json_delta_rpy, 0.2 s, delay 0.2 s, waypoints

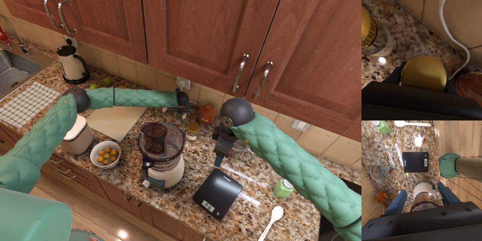R 565 -250 432, 0 0 -100, -100 1 0, 78. L 969 89 47, 36 16 -92, 41 -91 0, 73. Camera 150 -266 1092, 57 24 -79, 43 -90 3

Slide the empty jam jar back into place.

{"right": {"position": {"x": 0.0, "y": -0.6, "z": -0.2}}, "left": {"position": {"x": 0.3, "y": -0.7, "z": 0.0}, "rotation": {"roll": 0.0, "pitch": 0.0, "yaw": -0.1}, "grip": 0.88}}
